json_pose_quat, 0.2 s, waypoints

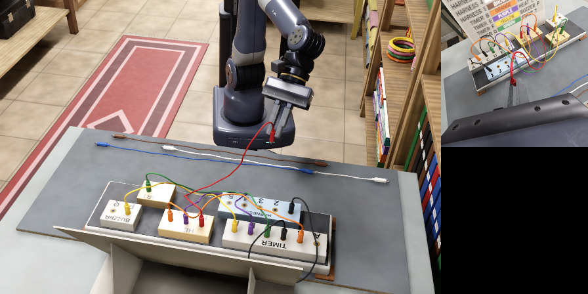R 559 37 310, 59 -34 -73, -46 -89 4, 10. Base. Camera 1468 -109 1022, -77 2 -64, 2 100 1
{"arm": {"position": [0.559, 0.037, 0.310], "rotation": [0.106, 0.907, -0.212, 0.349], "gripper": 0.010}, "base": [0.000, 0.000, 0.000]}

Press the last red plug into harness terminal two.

{"arm": {"position": [0.622, 0.035, 0.314], "rotation": [0.077, 0.914, -0.164, 0.362], "gripper": 0.000}}
